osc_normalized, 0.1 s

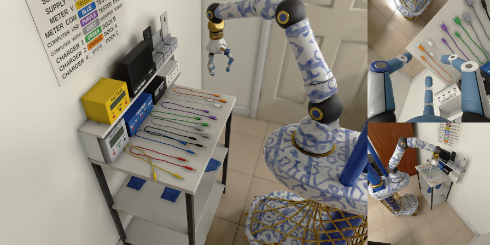R 513 -201 1017, -8 7 -99, 95 29 -6, 65, tips 0 -48 147, 32 18 147, -32 19 147. Base. Camera 180 912 1749, 31 -67 -67, -92 -38 -4

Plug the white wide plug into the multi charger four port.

[0.014, -0.111, -0.125, -0.022, -0.017, -0.092, 0.40, 0.000, 0.026, -0.003, -0.021, -0.014, -0.003, 0.021, -0.014, -0.003, 0.000, 0.000, 0.000]
